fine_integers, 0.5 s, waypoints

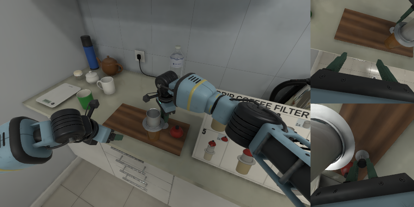R 577 -56 944, 0 1 -100, 94 35 0, 23. L 457 173 988, 51 -23 -83, -42 -91 0, 88. Base. Camera 111 -2 1441, 76 -2 -65, -2 -100 0
57700,-5557,94390,-17929,-25740,-52,2325,45664,17260,98783,28258,-6222,8606,8833,0,0,0

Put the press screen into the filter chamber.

57657,-6308,100033,-17125,-26289,-72,30,46678,15753,100207,26616,-7003,10017,8833,0,0,0
